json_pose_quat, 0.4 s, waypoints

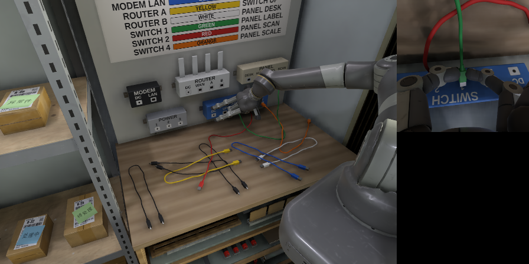R 748 -276 76, 59 -4 -81, 25 96 13, 8, tips 0 -17 157, 30 126 156, 0 15 160, -30 128 154. Base. Camera 2 438 711, 68 -44 -59, -56 -82 -4
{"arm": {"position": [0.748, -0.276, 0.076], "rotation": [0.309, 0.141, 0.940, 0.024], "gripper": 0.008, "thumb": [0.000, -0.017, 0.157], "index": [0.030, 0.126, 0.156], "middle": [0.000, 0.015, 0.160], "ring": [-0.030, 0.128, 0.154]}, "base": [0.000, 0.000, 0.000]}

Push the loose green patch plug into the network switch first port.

{"arm": {"position": [0.693, -0.272, 0.086], "rotation": [0.177, 0.093, 0.980, 0.008], "gripper": 0.000, "thumb": [0.000, -0.009, 0.153], "index": [0.030, 0.126, 0.155], "middle": [0.000, 0.001, 0.152], "ring": [-0.030, 0.127, 0.155]}, "base": [0.000, 0.000, -0.001]}
